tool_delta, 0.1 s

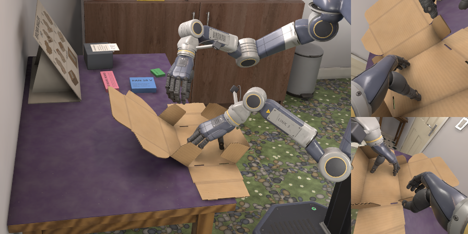R 82 758 1407, 6 99 -14, -33 -11 -94, 36, tips 15 21 124, 21 72 125, 4 73 125, -13 73 122, -28 74 110. L 157 860 1266, -6 99 15, 98 3 20, 90, tips 15 7 125, 21 -99 126, 5 -98 124, -13 -100 122, -28 -100 105. Base. Camera 876, 3 51 86, 100 -7 0

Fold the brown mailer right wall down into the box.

R495502500503497483499t500500500i501499501m500500500l500500500 L498504516496500500496t500496501i500501500m499498501r500501500l500500500 B500500500
